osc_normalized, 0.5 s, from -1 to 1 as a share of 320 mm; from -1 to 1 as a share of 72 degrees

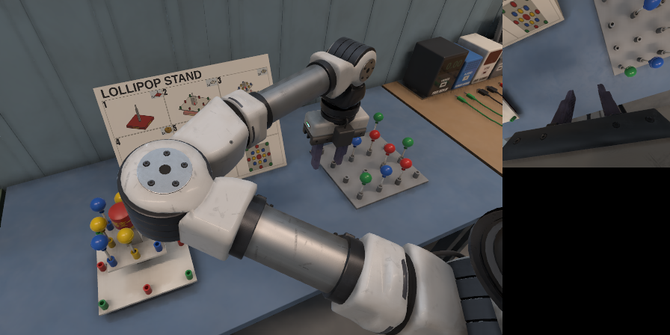R 584 -156 162, 0 1 -100, -39 -92 -1, 42. Base. Camera 299 259 636, 56 -42 -72, -61 -79 -2

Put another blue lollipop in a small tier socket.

[-0.158, -0.372, -0.097, -0.009, 0.003, -0.161, 0.23, 0.000, 0.000, 0.000]
